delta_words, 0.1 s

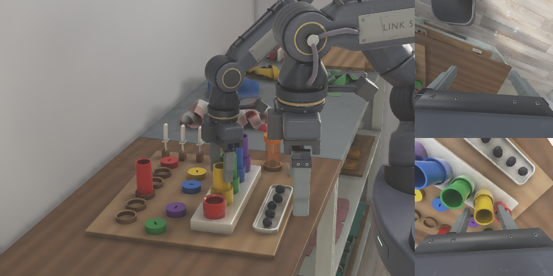R 16 640 1389, -5 100 -2, 41 0 -91, 56. L 119 433 880, 0 100 0, -7 0 -100, 110. Base. Camera 758, -1 37 93, 100 2 0

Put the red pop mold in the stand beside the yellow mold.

R up 4 L tipaway 0 B500500500
